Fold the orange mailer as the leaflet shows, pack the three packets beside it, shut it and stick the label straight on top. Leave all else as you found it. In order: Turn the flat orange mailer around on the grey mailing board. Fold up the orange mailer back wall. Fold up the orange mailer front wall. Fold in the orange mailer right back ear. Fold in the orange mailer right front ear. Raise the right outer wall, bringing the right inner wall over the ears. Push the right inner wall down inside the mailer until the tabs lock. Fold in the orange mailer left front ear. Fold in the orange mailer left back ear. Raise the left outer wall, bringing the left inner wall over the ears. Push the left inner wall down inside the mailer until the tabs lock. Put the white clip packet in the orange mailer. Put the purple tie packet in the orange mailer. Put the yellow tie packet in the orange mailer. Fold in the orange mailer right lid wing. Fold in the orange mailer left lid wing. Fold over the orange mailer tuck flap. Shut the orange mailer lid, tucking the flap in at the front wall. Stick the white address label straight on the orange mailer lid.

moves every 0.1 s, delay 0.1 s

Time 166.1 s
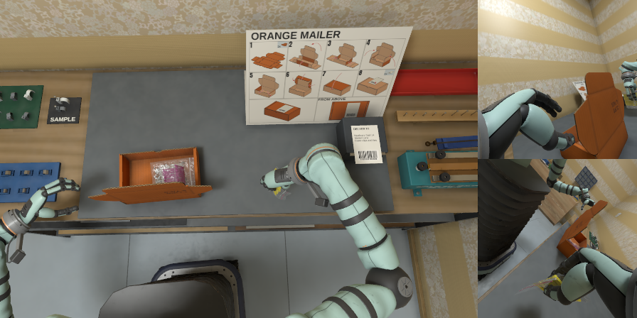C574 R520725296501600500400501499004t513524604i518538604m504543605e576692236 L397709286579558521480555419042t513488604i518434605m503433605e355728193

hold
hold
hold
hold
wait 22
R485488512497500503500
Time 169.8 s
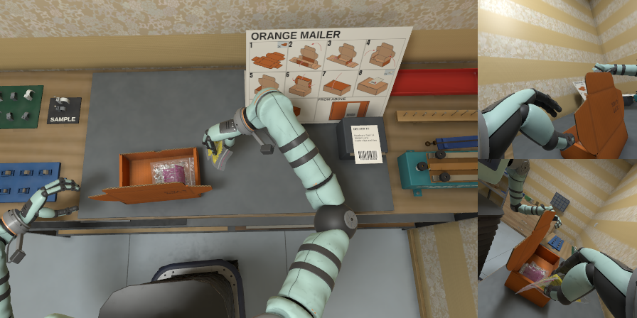C574 R479708317476594474403476503004t513524604i518538604m504543605e548691270 L397709286579558521480555419042t513488604i518434605m503433605e355728193

R451508493493501508500
R451510489493501508500
R451512488493501508500
R453516489495501506500
R456521490
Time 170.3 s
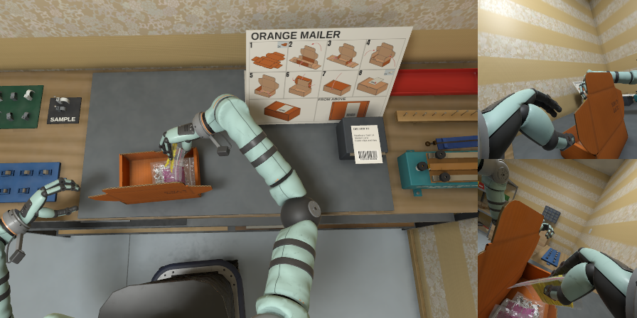C574 R451712314462584461408463508004t513524604i518538604m504543605e531699274 L397709286579558521480555419042t513488604i518434605m503433605e355728193

R463525491
R470527493500501501500
R482528495
R493528496
R499525498
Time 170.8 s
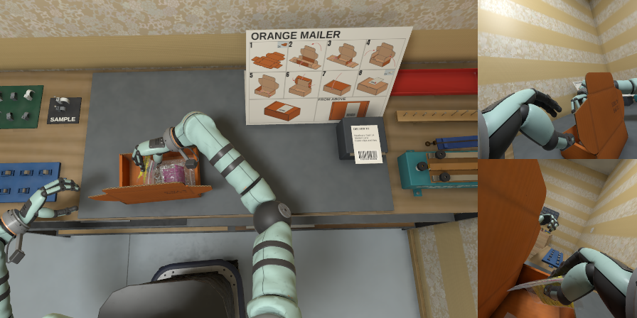C574 R432726310460582459409460510004t513524604i518538604m504543605e517707272 L396709286579558521481555419042t513488604i518434605m503433605e355728193

R502521499501500501500
R504517498500501502500
R507514499500501502500
R508511499500501502500
R508509499500502502500
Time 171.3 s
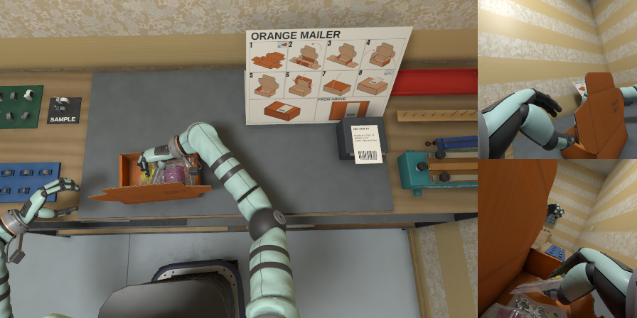C574 R433738309457581460410458510004t513524604i518538604m504543605e515711268 L396709286579558521481555419042t513488604i518434605m503433605e355728193

R506505499501501502500
hold
R501498499500500500500
hold
hold
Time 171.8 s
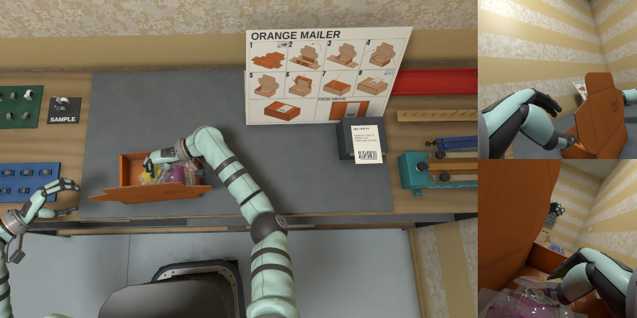C574 R435741309455580460411456512004t513524604i518538604m504543605e516713266 L397709286579558521481555419042t513488604i518434605m503433605e355728193

Rt500498501i501504502m500501501
Rt500490502i502519504m499510503
Rt500480502i502536504m499523504
Rt500472499i502544499m500538501
Rt500478498i499532497m501535498
